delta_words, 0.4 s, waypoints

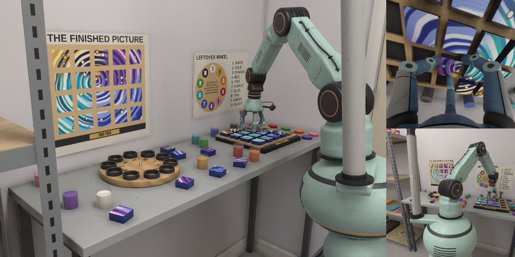R 285 404 1554, 0 100 -1, -86 0 -50, 48, tips 0 -31 146, 28 16 146, -28 16 146. Base. Camera 1297, 1 25 97, 100 -2 0

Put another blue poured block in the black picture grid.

R right 0 open 7t500497500i503502500m497502500 B500500500
